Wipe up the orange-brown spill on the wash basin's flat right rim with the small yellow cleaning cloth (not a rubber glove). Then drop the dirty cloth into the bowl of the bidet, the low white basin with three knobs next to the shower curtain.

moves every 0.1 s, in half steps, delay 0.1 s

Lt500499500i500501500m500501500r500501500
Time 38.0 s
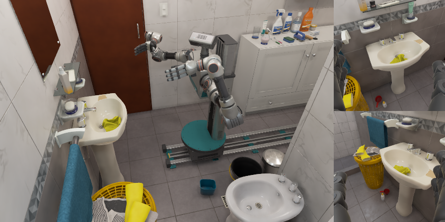C538 R448683658462517409407494537126t500425645i523574647m500574647r477574647e467736765 L497654531405526514519518597126t500576645i523426647m500426647r477426647e581712494

R505494504 L494514502t500494500i500506500m500506500r500506500
R515484511 L483538504504502499500t500488500i500512500m500512500r500512500
R523474516 L473562506506502498500t500489500i500511500m500512500r500512500
R528470520 L466578507508502497500t500490500i500511500m500511500r500511500
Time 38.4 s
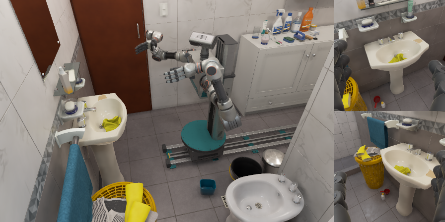C538 R450680660462517409407495537126t500425645i523574647m500574647r477574647e468735766 L494660532405526516520516597114t500567645i523435647m500435647r477435647e579716494

R531466525 L462586509508504497500t500493500i500511500m500511500r500511500
R533462526 L459588511508504494500t500494500i500511500m500511500r500511500
R533460526 L457590515507502493500t500494500i500511500m500511500r500511500
R533460526 L455590516507502493500t500493499i500504500m500504500r500504500
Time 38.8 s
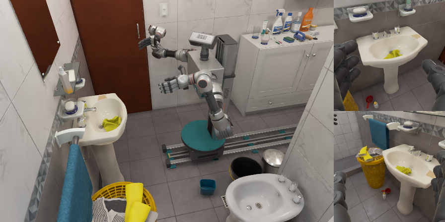C538 R457673665462517409407494538126t500425645i523574647m500574647r477574647e468729769 L486679534406528519523509597093t500559646i523448647m500449647r477449647e571733495

R531464525 L455588516506502491500t500492499i500504500m500504500r500504500
R529468521 L454588517505502489500t500491500i500504500m500504500r500504500
R524474517 L451586521504502488500t500501500i500501500m500501500r500501500
R519478514 L451582524504502485500t500492500i500506500m500506500r500506500e505512504
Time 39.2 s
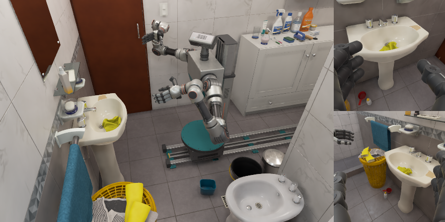C538 R464665670462517409407494538126t500425645i523574647m500574647r477574647e469722771 L476698538408533522524503597079t500551645i523454647m500454647r477454647e567747498

R511486509 L448580526502502482500t500499500i500502500m500502500r500502500e505490497
L447580529501500480500t500495500
L443574534499498477500t500492500i500504500m500504500r500504500
L441570538498498472500t500481498i500510499m500509499r500509499e460440484
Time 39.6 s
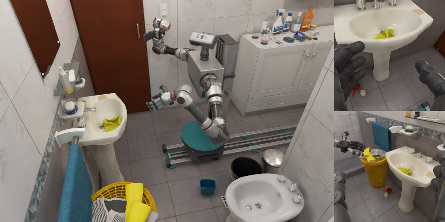C538 R466663672462517409407494537126t500425645i523574647m500574647r477574647e470719771 L464716544414545523525498597073t500548645i523457647m500457647r477457647e567747498

L440564536497496471500t500499500i500501500m500500499r500500499e410484503
L438554540493494468500t500504500i500496500m500496500r500496500e369518522
L440544543492494467500t500508500
L445530547491494465500
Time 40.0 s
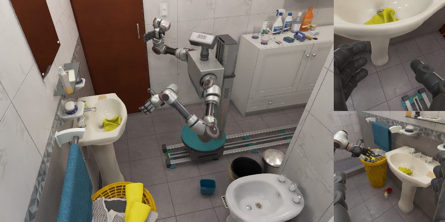C538 R466663672462517409407494537126t500425645i523574647m500574647r477574647e470719771 L451730552426564519521497598067t500543645i523459647m500458646r477458646e550742498

L451520546489492466500
R501500502 L454514543489492466500m500499500r500499500
L456510542490492468500
L458504541490490468500e409452551
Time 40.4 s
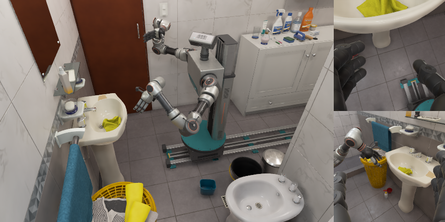C538 R466663672462517409407494537126t500425645i523574647m500574647r477574647e470719771 L441735562444582510515499599071t500545645i523457647m500457647r477457647e522740508

L463498538489490469500e422440546
L469494533489490474500e436440544
L473496528491492480500e453450534
L479496522493494483500e466462528
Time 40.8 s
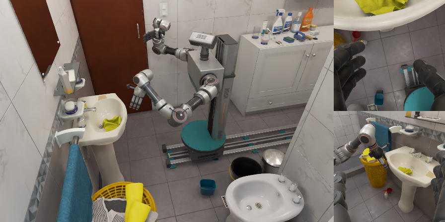C538 R466663672462517409407494537126t500425645i523574647m500574647r477574647e470719772 L433735569463593500508504600072t500546645i523457647m500456647r477456647e504728519

L487498513497496488500e478474520
Le491488508
hold
hold
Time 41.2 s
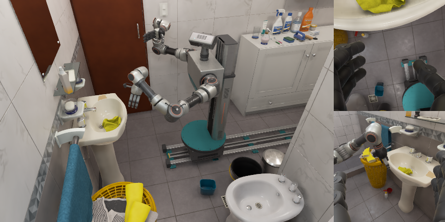C538 R466663672462517409407494537126t500425645i523574647m500574647r477574647e470719771 L431735572470595497506506600072t500546645i523457647m500456647r477456647e499722524

L500500500
B505500500
B516500500
B531501500
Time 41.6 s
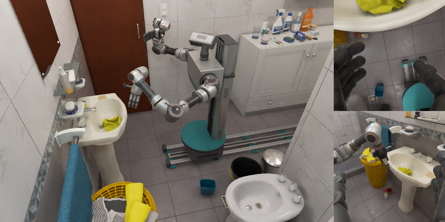C538 R465662672462517409407494537126t500425645i523574647m500574647r477574647e469719771 L430734572469595497506506600072t500546645i523457647m500456647r477456647e498722523

B544501500
B553501501
B557501501
B554501500
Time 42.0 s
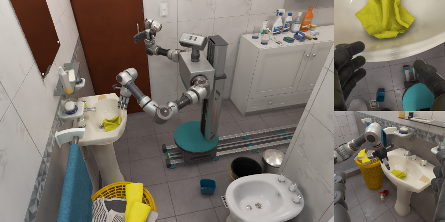C538 R445663667462517409407494537126t500425645i523574647m500574647r477574647e452719768 L410735567470595497506506600072t500546645i523457647m500456647r477456647e482722520

B547501500
B535500500
B521500500
hold
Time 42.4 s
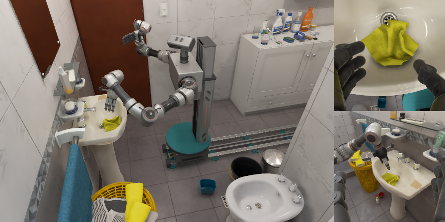C538 R426663664463517409407495537126t500425645i523574647m500574647r477574647e431719764 L391735564470595497506505600072t500546645i523457647m500456647r477456647e461722516

hold
hold
hold
hold
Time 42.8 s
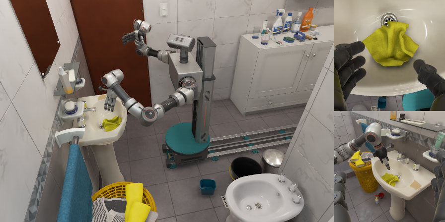C538 R427663664462517409407494537126t500425645i523574647m500574647r477574647e430719763 L392735564469595497506505600072t500546645i523457647m500456647r477456647e460722515

hold
hold
L496524501e507498493
L490552500e518496480
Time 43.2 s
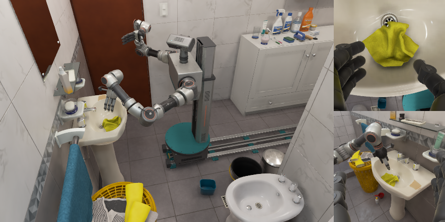C538 R426663664462517409407494537126t500425645i523574647m500574647r477574647e430719763 L392735564469595497506505600072t500546645i523457647m500456647r477456647e460722515

L488572496e520502479
L486580497
L484588499
L482592498
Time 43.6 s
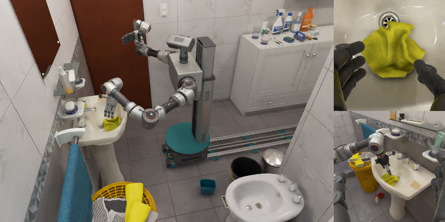C538 R426663664462517409407494537126t500425645i523574647m500574647r477574647e430719763 L388751563470595496506506600072t500546645i523457647m500456647r477456647e463724512

L482586498
L483574500
L487554499
L492538498
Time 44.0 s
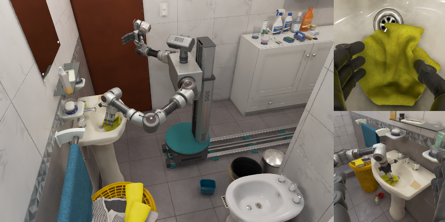C538 R426663664462517409407494537126t500425645i523574647m500574647r477574647e430719763 L385769563470595497506506600072t500546645i523457647m500456647r477456647e464732513

L494524499
L496516501
L498510501
hold
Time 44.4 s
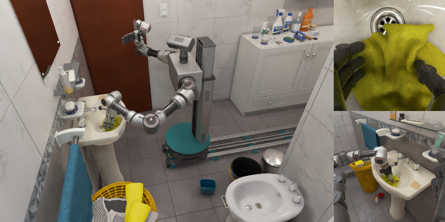C538 R426663664462517409407494537126t500425645i523574647m500574647r477574647e430719763 L383774563470595497506506600072t500546645i523457647m500456647r477456647e464735513

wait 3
L499500498
L499502498
hold
hold
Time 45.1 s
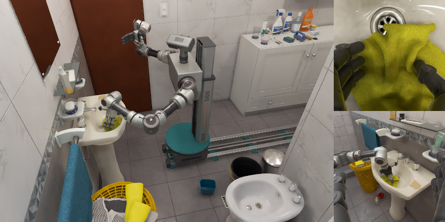C538 R426663664462517409407494537126t500425645i523574647m500574647r477574647e430719763 L383775563470595497506506600072t500546645i523457647m500456647r477456647e464735513

hold
L498502501
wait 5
Lt500495500i500505500m500505500r500505500
hold
Lt500495500i500505500m500505500
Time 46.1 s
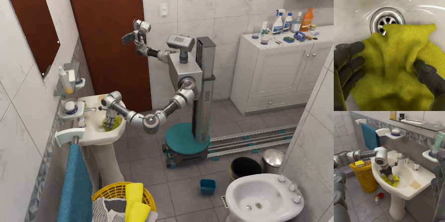C538 R426663664462517409407494537126t500425645i523574647m500574647r477574647e430719763 L383775563470595496506506600070t500545645i523457647m500457647r477456647e464736513

L500502500t500495500i500505500m500505500r500505500
Lt500495500i500505500m500505500r500505500
Lt500495500i500505500m500505500r500505500
Lt500495500i500505500m500505500r500505500
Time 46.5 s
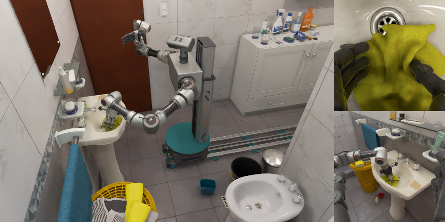C538 R426663664462517409407494537126t500425645i523574647m500574647r477574647e430719763 L383775563470595496506506600058t500539645i523464647m500463647r477460646e464735513

Lt500495500i500505500m500505500r500505500
Lt500495500i500505500m500505500r500505500
Lt500495500i500505500m500505500r500505500
Lt500495500i500505500m500505500r500505500
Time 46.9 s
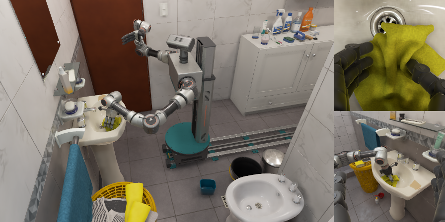C538 R426663664462517409407494537126t500425645i523574647m500574647r477574647e430719763 L383775563470595496506506600048t500534645i523469647m500469647r477463646e464735513

L500502500t500495500i500505500m500505500r500505500
Lt500495500i500505500m500505500r500505500
Lt500495500i500505500m500505500r500505500
Lt500495500i500505500m500505500r500505500
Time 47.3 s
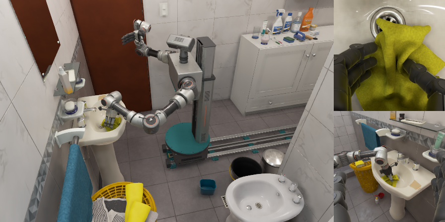C538 R426663664462517409407494537126t500425645i523574647m500574647r477574647e430719763 L383775563470595496506506600037t500529645i523475647m500475647r477466646e464735513

L500502500t500495500i500505500m500505500
Lt500495500i500505500m500505500r500505500
Lt500495500i500505500m500505500r500505500
Lt500495500i500505500m500505500
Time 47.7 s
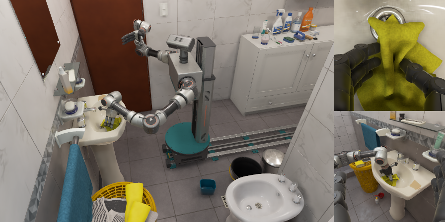C538 R426663664462517409407494537126t500425645i523574647m500574647r477574647e430719763 L383774563470595496506506600025t500523645i523481647m500481647r477469646e464735513

L500502500t500495500i500505500m500505500r500505500
Lt500495500i500506500m500505500r500505500
Lt500495500i500506500m500505500
Lt500495500i500506500m500505500r500505500
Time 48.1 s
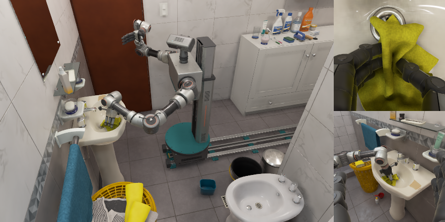C538 R426663664462517409407494537126t500425645i523574647m500574647r477574647e430719763 L383774563470595496506506600014t500518645i523487647m500486647r477472646e464735513

Lt500495500i500506500m500506500
L500502500t500495500i500506500m500506500r500505500
Lt500495500i500506500m500506500
Lt500494499i500506499m500507499r500504500
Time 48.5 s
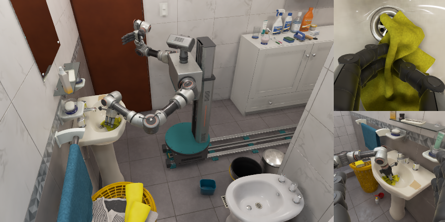C538 R426663664462517409407494537126t500425645i523574647m500574647r477574647e430719763 L383774563470595496506506600005t500514645i523494647m500491647r477476646e464735513

Lt500493499m500508499r500504500
Lt500497498m500503498r500504500
Lt500498498i500502500m500503498r500504500
L500500500r500504500
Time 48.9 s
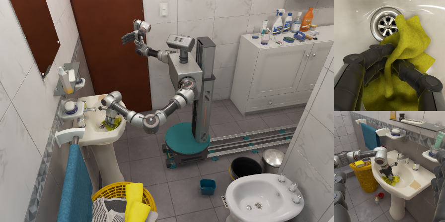C538 R426663664462517409407494537126t500425645i523574647m500574647r477574647e430719763 L383774563470595496506506600004t500513647i523499647m500492649r477480646e464735513

L500502500t500497499r500504500
Lt500498499r500504500
Lr500504500
Lr500504500
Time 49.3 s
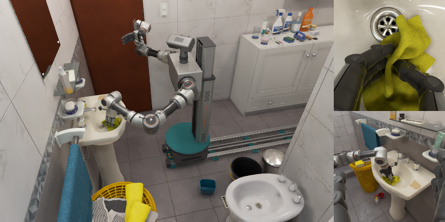C538 R426663664462517409407494537126t500425645i523574647m500574647r477574647e430719763 L383774563470595496506506600004t500514646i523500647m500492648r477484646e464735513

Lr500504501
Lr500504501
Lr500504500
Lr500505500
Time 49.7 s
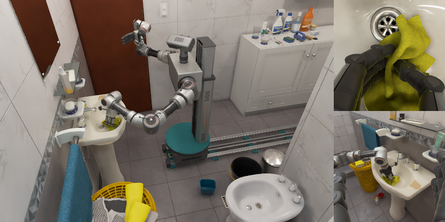C538 R426663664462517409407494537126t500425645i523574647m500574647r477574647e430719763 L384774563470595496506506600004t500514646i523500647m500492648r477488647e464735513

L498502501r500505500
Lr500505500
L500502500r500505500
Lr500505500
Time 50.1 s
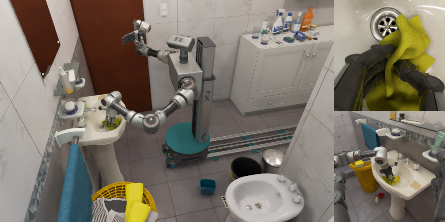C538 R426663664462517409407494537126t500425645i523574647m500574647r477574647e430719763 L383774563470595496506506600004t500514646i523500647m500492648r477493647e464735513

Lr500505500
Lt500497499r500500499
Lt500490496i500504498m500507497r500502498
Lt500483492i500508496m500511495r500505497
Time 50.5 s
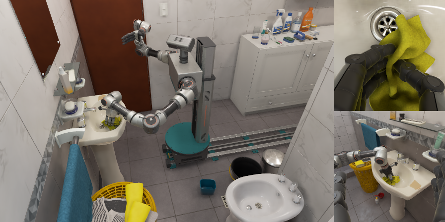C538 R426663664462517409407494537126t500425645i523574647m500574647r477574647e430719763 L383774563470595497506506600004t500514646i523500647m500492648r477497646e464735513

L500502500t500479490i500510495m500513494r500508497
Lr500507497
Li500504498
hold
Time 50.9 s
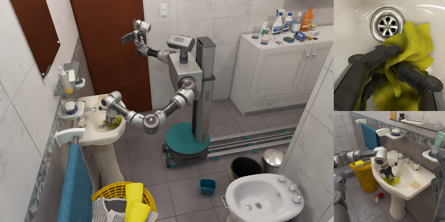C538 R426663664462517409407494537126t500425645i523574647m500574647r477574647e430719763 L383774563470595497506506600002t500511645i523507643m500491647r477502644e464735513

hold
L502472503498506501500
L507442507498512501500
L511420509496516501500
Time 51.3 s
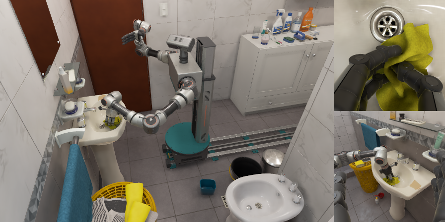C538 R426663664462517409407494537126t500425645i523574647m500574647r477574647e430719763 L384772563469595497508506600002t500511645i523508643m500491647r477503643e464734513

L512406511496518501500
L512398514496520501500
L509398520494522502500
L498404533493528500500
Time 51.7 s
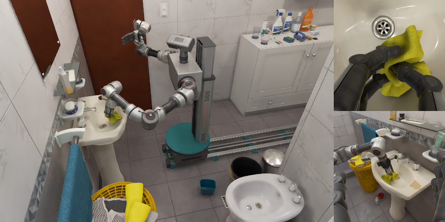C538 R426663664462517409407494537126t500425645i523574647m500574647r477574647e430719763 L386753565468595498521509597002t500510645i523508643m500491647r477503643e462725513

L486412546493532500500
L473430560491534501500
L462448569489536502500
L454464575491538501500
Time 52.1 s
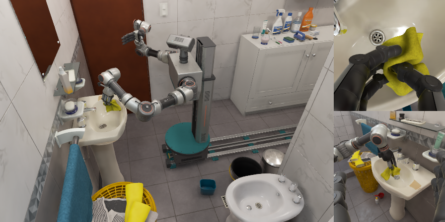C538 R426663664462517409407494537126t500425645i523574647m500574647r477574647e430719763 L383734575467594500542515589002t500510645i523508643m500491648r477503643e455714521

L451474577492536503500
L450478580492536503500
L448478579491536504500
L448484579491536504500
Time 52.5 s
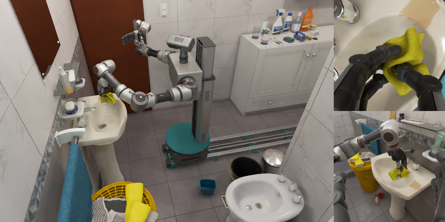C538 R426663664462517409407494537126t500425645i523574647m500574647r477574647e430719763 L373727592467594503565521573002t500510645i523508643m500490648r477504643e445707537

L446494578491536504500
L446516573492536503500
L449538567492534503500
L458564548495526503500
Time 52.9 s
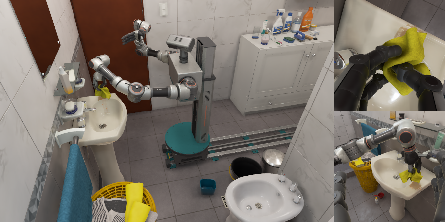C538 R426663664462517409407494537126t500425645i523574647m500574647r477574647e430719763 L361726609467594506582526551002t500510645i523508643m500490648r477504643e439702555

L470580528497516502500
L479574512499510503500
L487554506499508503500
L493536505
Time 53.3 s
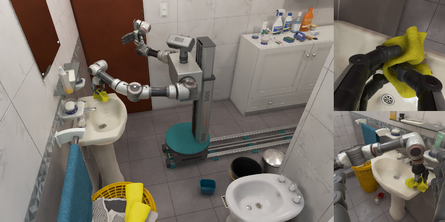C538 R426663664462517409407494537126t500425645i523574647m500574647r477574647e430719763 L354741616467594507588528538002t500510644i523508643m500490648r477504643e436709563

L495524503498502501500
L497514502
hold
hold
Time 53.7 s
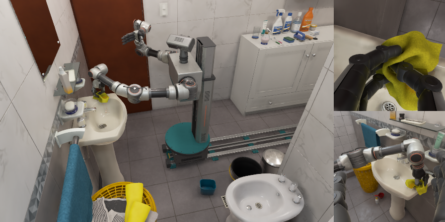C538 R426663664462517409407494537126t500425645i523574647m500574647r477574647e430719763 L353746617466594507589530535002t500510644i523508643m500490648r477504643e436712563

hold
hold
hold
L500502500
